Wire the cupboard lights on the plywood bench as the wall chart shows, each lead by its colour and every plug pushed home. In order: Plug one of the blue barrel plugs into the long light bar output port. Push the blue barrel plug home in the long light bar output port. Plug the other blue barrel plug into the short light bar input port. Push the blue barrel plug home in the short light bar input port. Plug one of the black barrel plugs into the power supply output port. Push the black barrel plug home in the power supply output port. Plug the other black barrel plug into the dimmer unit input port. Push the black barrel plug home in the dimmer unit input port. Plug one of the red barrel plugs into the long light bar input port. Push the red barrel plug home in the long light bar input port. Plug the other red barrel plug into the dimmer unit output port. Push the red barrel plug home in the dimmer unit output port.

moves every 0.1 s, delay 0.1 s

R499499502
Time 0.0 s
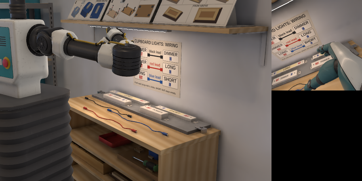C514 R488569645488555583599503513096t515488623i521606624m504606625r487607622l472604602e490545527

Rm500498500
Ri498500500m500481499r500489501l500498501
Ri496500500m500456485r500458494l502476507
Ri495500500m502445462r502437467l506446496
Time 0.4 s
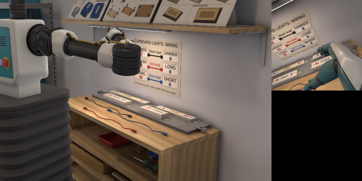C514 R488569645488555583599503513096t515488623i520606624m504594625r487600622l472602603e490545527

Rm502458456r503449447l507439468
Ri498500500m502482468r502476456l504462454
Rr501496479l502488463
Rm500499494l500500483
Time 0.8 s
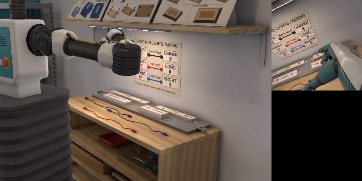C514 R488569645488555583599503513071t515488623i516604624m506544579r490540572l478538570e490545527

Rm500500496r500501495l501500494
R498499503
R497499503500500501500
R494500503501500504500
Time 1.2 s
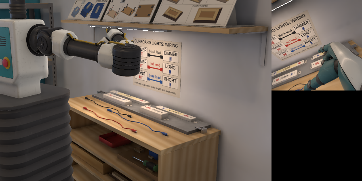C514 R487569645488555583599503513072t515488623i516605624m506544575r490540566l479539559e490545527

R491501503501499507500
R488503504502499510500
R486503504502499513500
R483503504503499516500
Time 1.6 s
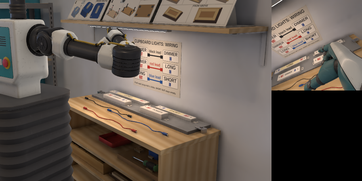C514 R484570646481551584598513514072t515488623i516605624m506544575r490540566l479539559e490546527

R480503505503499519500
R478502505503499521500
R476501505504500524500
R475499505504500527500
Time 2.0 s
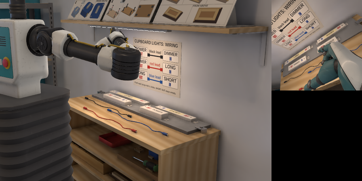C514 R476571647468540586591539516072t515488623i516605624m506544575r490540566l479539559e490549527

R474496506505501530500
R474492506505501533500
R475489506505502536500
R477486506505503538500
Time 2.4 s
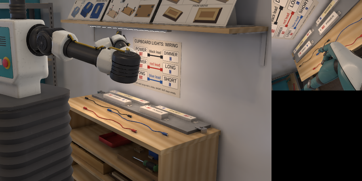C514 R465569648457517589567572519072t515488623i516605624m506544575r490540566l479539559e489551527

R480483507505505540500
R484480507504506542500
R489477508504506543500
R494475508504508545500
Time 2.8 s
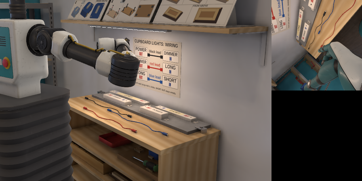C514 R459561650463487592518596521072t515488623i516605624m506544575r490540566l479539559e488554527

R500475508504509548500
R507475508503510549500
R515477508502511550500
R522480508502511551500
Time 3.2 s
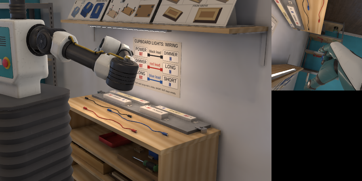C514 R462550652493466594458586528072t515488623i516605624m506544575r490540566l479539559e487557526

R528484508501512552500
R534489507501513552500
R538495505500513552500
R541503504500514553500
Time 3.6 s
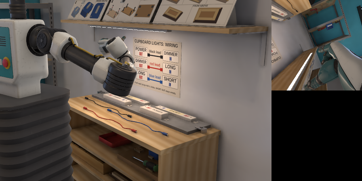C514 R476545654532475591416537540072t515488623i516606624m506544575r490540566l479539559e485561525

R543510502500515552500
R544517500500515552500
R543524499498515551500
R541530497498515550500
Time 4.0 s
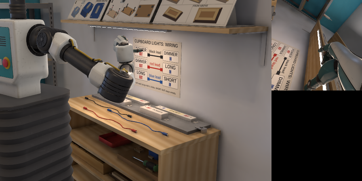C514 R495551653556509582422475557072t515488623i516605624m506544575r490540566l479539559e481566524

R538535495498516549500
R534540493498516548500
R528543491498515546500
R523546490497515544500
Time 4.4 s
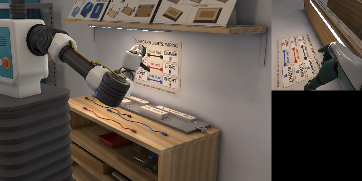C514 R510568649551550569468436570072t515488623i516605624m506544575r490540566l479539559e478570523

R518547489497515542500
R513546489496514540500
R509545488496514537500
R504543488496513535500
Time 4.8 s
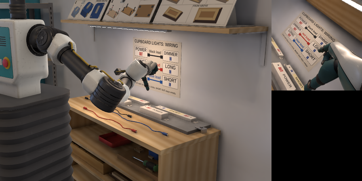C514 R516588643526576559521436573072t515488623i516606624m506544575r490540566l479539559e475574521

R501541488496513533500
R498538488496512530500
R495535489496511527500
R494530490497509524500
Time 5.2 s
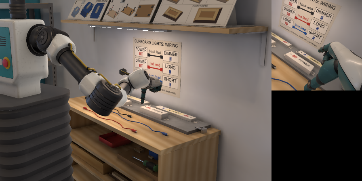C514 R515605637499584554559457569072t515488623i516605624m506544575r490540566l479539559e472577521

R493526491497508522500
R493522492497507519500
R493518493497506515500
R493515495497505512500
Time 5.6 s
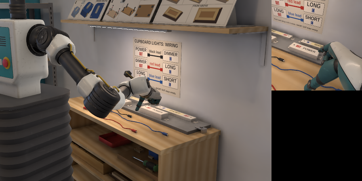C514 R512616633480583552576480562072t515488623i516606624m506544575r490540566l479539559e470578520

R494511496498504509500
R496506498499503507500
R498503499
hold
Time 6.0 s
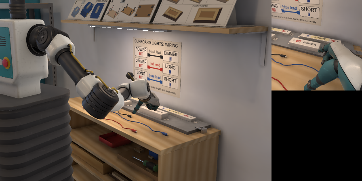C514 R510620631472581552581491558072t515488623i516605624m506544575r490540566l479539559e469579519

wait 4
R499498502
R499497503
hold
hold
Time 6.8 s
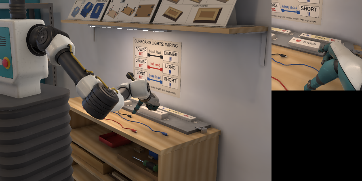C514 R510620632472581551581491558072t515488623i516606624m506544575r490540566l479539559e468579519

R499499501
hold
B500501500
R499499501 B502507500
B505517500
B508529501
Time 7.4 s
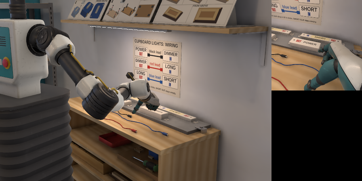C514 R509620632472581552581491558072t515488623i516606624m506544575r490540566l479539559e468579520

B511540501
B514549501
B516557501
B517562501
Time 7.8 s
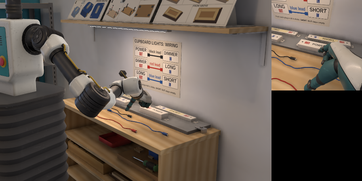C514 R499620645472581551580490559072t515488623i516606624m506544575r490540566l479539559e458580533

B518566501
B519567501
B519566502
B518564502
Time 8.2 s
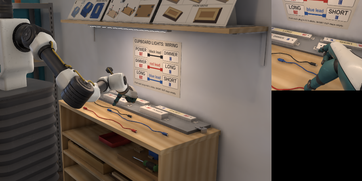C514 R482620668472581551580491559072t515488623i516606624m506544575r490540566l479539559e442579555

B517560501
B515553501
B512545501
B509535501
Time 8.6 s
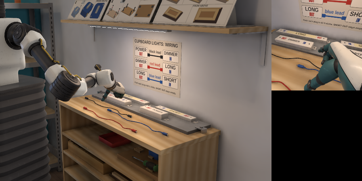C514 R467620689472581551580491559072t515488623i516605624m506544575r490540566l479539559e427579576

B507525500
B504513500
hold
hold
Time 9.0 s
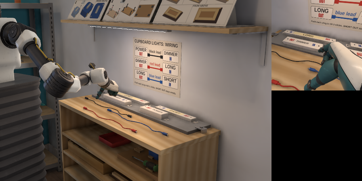C514 R459620698472581551580491559072t515488623i516605624m506544575r490540566l479539559e420579585

hold
hold
hold
hold
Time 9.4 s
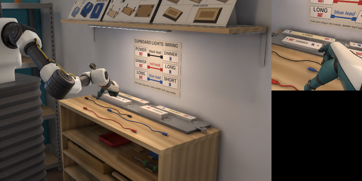C514 R460620697472581551580491559072t515488623i516606624m506544575r490540566l479539559e420579585

hold
hold
hold
hold
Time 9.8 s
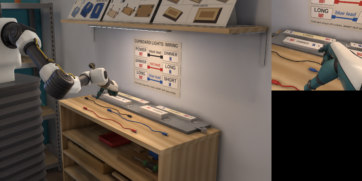C514 R460620698472581551580491559072t515488623i516606624m506544575r490540566l479539559e420579585

R500508503499500500500t500506502i500494502
R502518506497500501500t500512501i500489501
R503531510495500502500t500511501i500488501
R504538512494500502500t500511499i500489496
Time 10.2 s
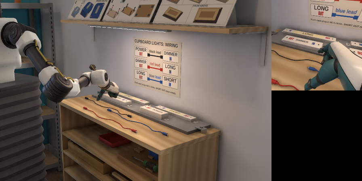C514 R460624698471582550580492559063t515493625i516599626m506544575r490540566l479539559e417585588

R503537511495500502500t500509495i500488489
R502529508496500501500t500511489i500487483
R501519505497500501500t501511483i501489486
R501513504t501510487i501490493
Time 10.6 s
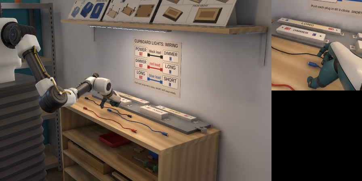C514 R462638702469584544580498560039t515508620i516581615m506544575r490540566l479539559e408600601

R500505503499500500500t501512492i501490498
R499502501t500510498i500495500
Rt500504499i501495500
hold
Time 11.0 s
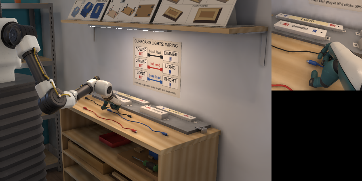C514 R462642703468585543580500560020t517522607i517570608m506544575r490540566l479539559e407603605

Rt500499500
Rt500501500
Rt501503500
hold
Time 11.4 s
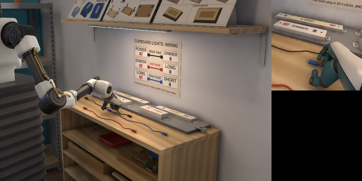C514 R462642703468585543580500560017t517523607i518567608m506544575r490540566l479539559e407603605

Rt500503499i500496499m500500499r500500499
Rt500501500i500499500m501500500r500499500
Rt500503499i500497499m500500499r500500499
Rt500501500i500501500m500500501r500500501
hold
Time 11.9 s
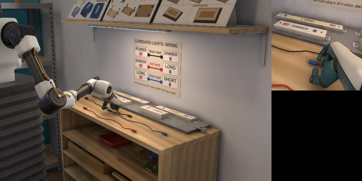C514 R462642703468585543580500560012t517527606i518565607m506544574r490540566l479539559e407603605

R500499501
R501503506
R502508512
R502512512
R501512508
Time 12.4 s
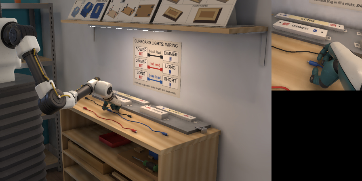C514 R463644705468585543580500560012t517527606i518566607m506544575r490540567l479539559e406605608

R500510503
R499507501
R499505500
Rr500500499
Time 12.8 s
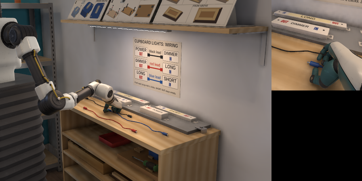C514 R463648707469585543580499560012t517527606i518566607m506544575r490540566l479539559e404607612

R498504500499500501500
Rl500501500
hold
Rt500500501l500501501
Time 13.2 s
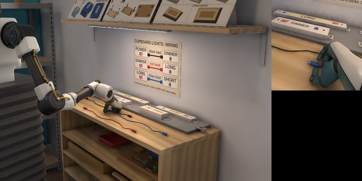C514 R463648707469585542580499560012t517527606i518566607m506544575r490540566l479539559e404607612

Rl500500501
Rt500501501i500499500
R498503500t500505500i500496500
hold
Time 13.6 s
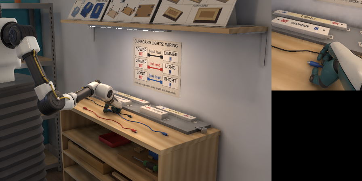C514 R463648707469585542580499560012t518528606i518566607m506544575r490540566l479539560e404607612

Ri501495500
Ri501495500
Rt499502500i500495500
Rt499497500i500495500
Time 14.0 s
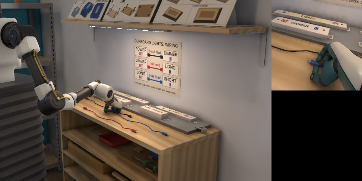C514 R463648707469585542580499560005t518532606i518561608m506544575r490540566l479539560e404607612

Ri500495500
Rt500501499i500498499m500500499l500500499
Rt501505499i501497498m500500497r500500497l500500497
Rt501506499i501497498l501500497
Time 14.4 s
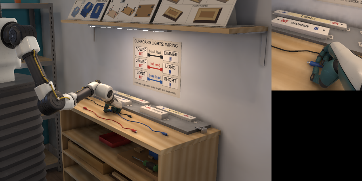C514 R463648707469585542580499560004t517531606i519556608m506544575r490540566l478539560e404607612

Rt501505498m500500497
Rt500505498i500496498m500500497r500500497l501501497
Rm500500497
Rm500500497r500500497
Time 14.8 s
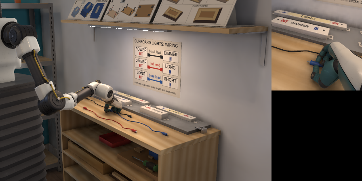C514 R464648707469585542580499560001t518534606i519557608m506544571r490540564l479540557e404607612

Ri501495498m500500497r500500497l500500498
hold
Rm500500497r500501497l500500498
hold
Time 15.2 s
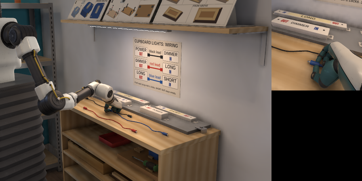C514 R464648707469585542580499560001t518534606i519557608m506544567r490541561l479540554e404607612

Rm500500497r500501497l500501498
hold
hold
Rm500501499r500501498l500501499
R499500500t500506498i501493497m500501500
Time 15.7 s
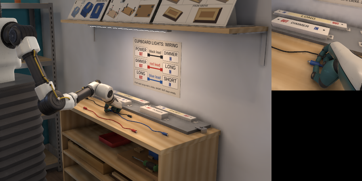C514 R463648707469585542580499560001t518534606i519557608m506544564r490542558l478541552e404607612

R500492501498499498500t501512495i502488494r500500499l501500501
R503484503497497495500t501516492i503485491l501500501
R508477507496495489500t502514493i503486492r500500499l501500500
R512476510494493486500t501509496i502490495m500500499r500501499l500500499
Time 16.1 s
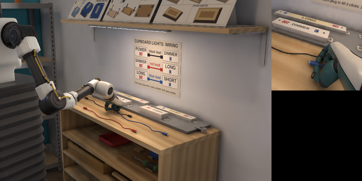C514 R465644707472588539578497562001t517535606i519556608m506545563r490542557l478542552e405607613

R513478511493492484500t501507497i502492496
R514481511492491484500
R514484511492491484500t501508496
R514485511493491484500
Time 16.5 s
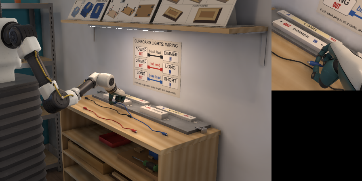C514 R471637711488595527569488572001t517534606i520556609m506545563r490543556l478542551e407607620

R513486511493491483500
R513487510493492483500
R514488510493492483500
R514489510493492484500
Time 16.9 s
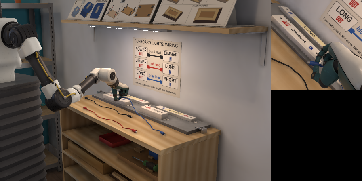C514 R478632714508598517556481581001t517534606i520556609m506545563r490543556l478542551e408608629

R514489510492491484500
R515489510492491483500
R515489509493491483500
R515489509493492483500
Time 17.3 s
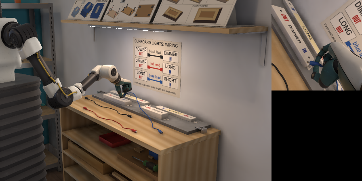C514 R485628718528595509541480589001t517534606i520556609m506545563r490543556l478542551e408608638

R516489510493492483500i500492495
R517491510493492483500
R517491509493491484500t502508496
R518492508493491484500t502509496
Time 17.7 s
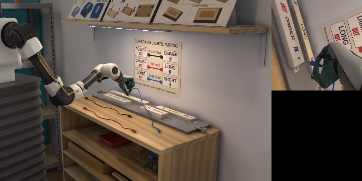C514 R493624722549587504525481595001t517534606i518556608m506545563r490543556l478542551e409607644

R519492508493491483500t502508496
R519493508493492483500t501509496
R519494507493492483500t501508496
R520497507493491483500
